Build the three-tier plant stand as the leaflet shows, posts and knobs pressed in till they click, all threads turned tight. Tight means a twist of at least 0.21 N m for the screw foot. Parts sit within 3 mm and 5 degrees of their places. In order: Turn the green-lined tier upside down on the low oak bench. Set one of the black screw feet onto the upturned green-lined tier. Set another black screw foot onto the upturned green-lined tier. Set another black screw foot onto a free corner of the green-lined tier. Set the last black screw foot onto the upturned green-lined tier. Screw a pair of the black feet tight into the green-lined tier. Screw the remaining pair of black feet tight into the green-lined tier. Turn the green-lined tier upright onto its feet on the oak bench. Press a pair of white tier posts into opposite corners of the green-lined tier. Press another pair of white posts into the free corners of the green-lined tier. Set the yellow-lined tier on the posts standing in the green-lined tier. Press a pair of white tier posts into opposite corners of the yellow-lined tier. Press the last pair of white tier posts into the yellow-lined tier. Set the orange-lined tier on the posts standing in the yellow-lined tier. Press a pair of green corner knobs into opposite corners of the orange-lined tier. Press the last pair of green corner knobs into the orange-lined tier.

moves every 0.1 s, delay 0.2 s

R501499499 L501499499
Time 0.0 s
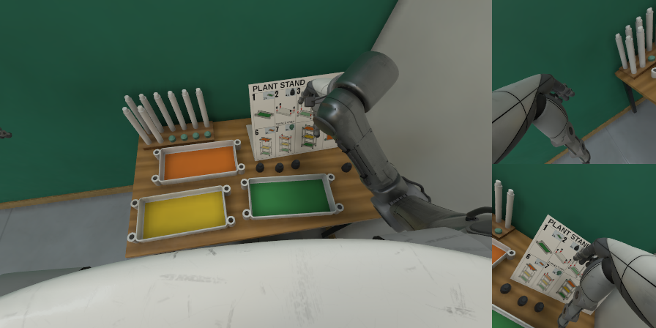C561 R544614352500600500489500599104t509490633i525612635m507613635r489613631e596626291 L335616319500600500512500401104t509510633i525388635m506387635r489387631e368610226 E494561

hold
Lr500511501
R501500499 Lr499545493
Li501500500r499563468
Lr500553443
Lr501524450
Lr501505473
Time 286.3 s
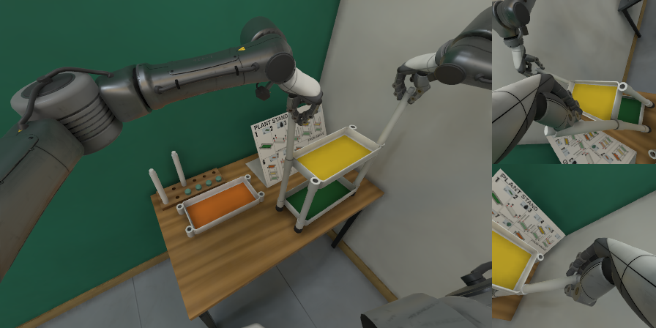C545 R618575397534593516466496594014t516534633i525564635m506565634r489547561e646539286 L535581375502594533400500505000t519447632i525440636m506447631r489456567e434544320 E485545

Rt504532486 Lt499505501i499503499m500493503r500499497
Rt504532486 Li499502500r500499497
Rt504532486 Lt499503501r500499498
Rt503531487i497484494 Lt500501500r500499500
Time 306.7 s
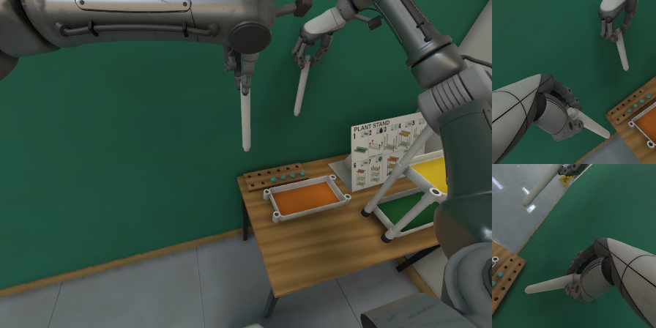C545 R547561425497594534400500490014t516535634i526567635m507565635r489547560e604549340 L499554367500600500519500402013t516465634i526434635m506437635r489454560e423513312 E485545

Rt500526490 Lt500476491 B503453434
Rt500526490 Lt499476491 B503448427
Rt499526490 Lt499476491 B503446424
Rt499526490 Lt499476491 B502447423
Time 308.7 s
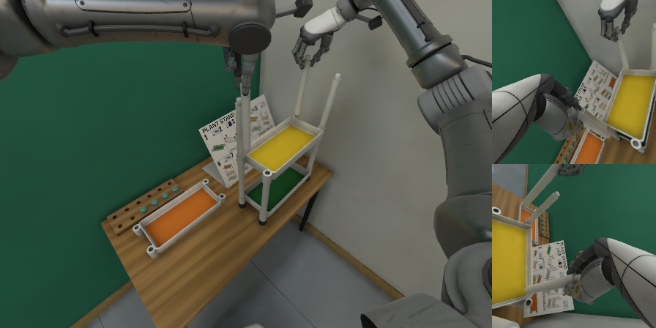C545 R546562425496594533400499490014t516535634i526567635m507565635r489547560e599549340 L498554367500600500519500402013t516465634i526434635m506437635r489454560e418513309 E485545

R500501502500502500500t499526490 L503501494500501500500t498476491
R499505507499505500500t499526490 L507505487500504500500t498476491
R497509515499509500500t499526490 L515510482500506500500t498476491
R497510521498512500500t499526490 L526514481500508500500t498476491
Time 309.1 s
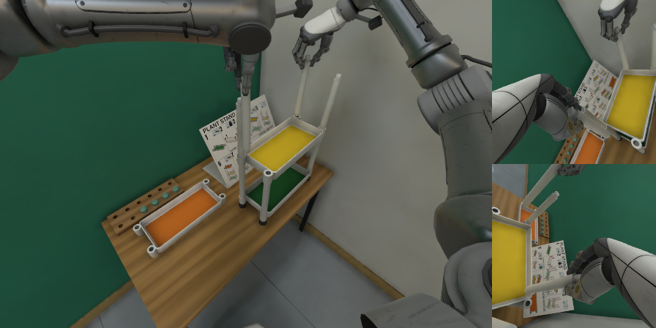C545 R547562426497594533400500492014t516535634i526567635m507565635r489547560e598550340 L499555366500600500518500402013t516465634i526434635m506437635r489454560e419514310 E485545

R501505523498514500500t499526490 L534516484500508500500t498476491
R507496521498515499500t499526490 L536516491500506500500t498476491
R508494514499512499500t499526490 L528516496500504499500t498476491
R504503505t498526490 L514516497t498476491
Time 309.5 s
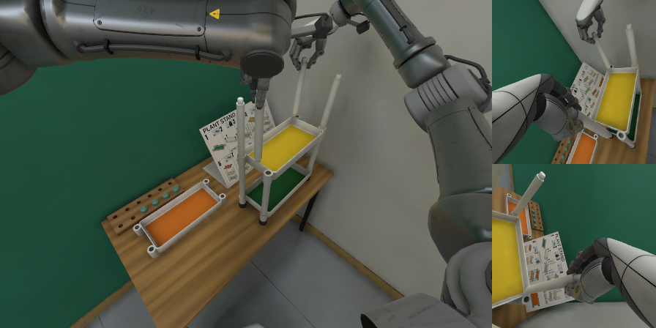C545 R547566435502595530400499509014t516535634i526567635m507565635r489547560e592548343 L510561360500600500507500400013t516465634i526434635m506437635r489454560e427517312 E485545

R501509500501502500500t498526490 L502513497t497476491
Rt498526490 L498507498t497476491
Rt498526490 L498501499500500500500t497476491
Rt498526490 Lt497476491
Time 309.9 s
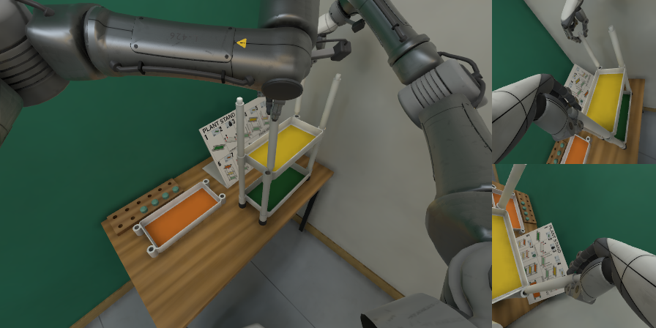C545 R549567438505596529402500517014t516535634i526567635m507565635r489547560e592549343 L516567359500600500505500400013t516465634i526434635m506437635r489454560e429520314 E485545

Rt498526490 Lt497476491
Rt498526490 L500499498t497477491
R499499498t498526490 Lt497477491
Rt498526490 L500499499t497476491
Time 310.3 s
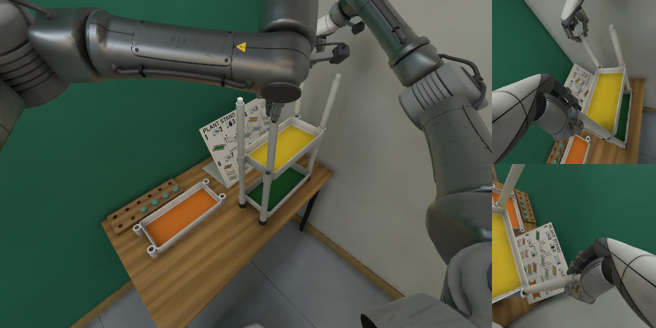C545 R549567438505596529402500517014t516535634i526567635m507565635r489547560e592549343 L516567359500600500505500400013t516465634i526434635m506437635r489454560e429520314 E485545

R499499497t498526490 L500498499t497476491
Rt498526490 L500498498t497476491
Rt498526490 Lt497476491
Rt498526490 Lt497476491
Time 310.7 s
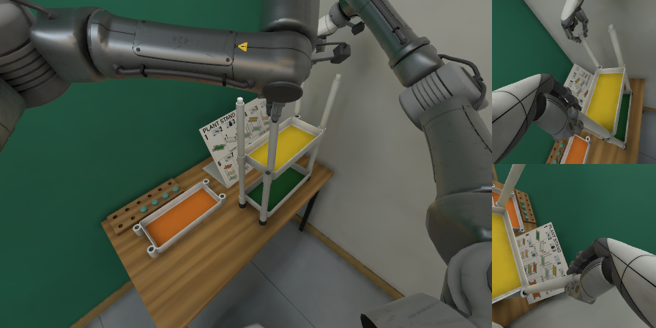C545 R549567438505596529402500517014t516535634i526567635m507565635r489547560e592549343 L516567360500600500505500400013t516465634i526434635m506437635r489454560e429520314 E485545

Rt498526490 Lt497476491
R501499499t498526490 L498501497501500501500t497476491
R503499500t498526490 L497502495502500502500t496476491
R503500500t498525490 L498503495502500502500t496476491m500513493
R501501499t498525490 L499502497t496477491
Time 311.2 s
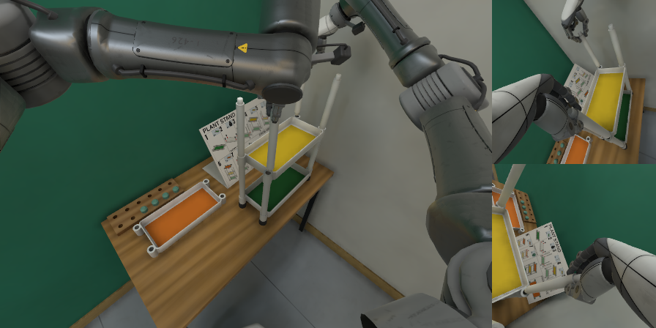C545 R549568438505596529402500517014t516535634i526567635m507565635r489547560e592549343 L516568359499600501505501400013t516465634i526434635m506437635r489454560e429520314 E485545

R499502498t498526490 L499503498t496476491
R499502498t498526490 L499503499t496476491e501500500
R499503498t498526490 L499503499t496476491
R499503498t498526490 L499503498t496476491
